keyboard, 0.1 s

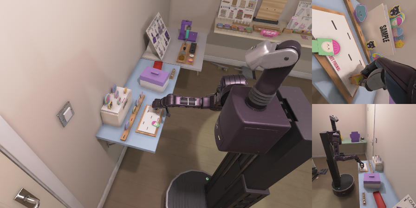R 52 972 842, 15 89 43, -98 7 21, 0, tips 12 35 104, 20 45 105, 6 45 105, -8 35 47, -18 34 43. Base. Camera 1019, 3 74 67, 100 -4 0

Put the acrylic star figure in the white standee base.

> d1 f2 s1 i2 j1
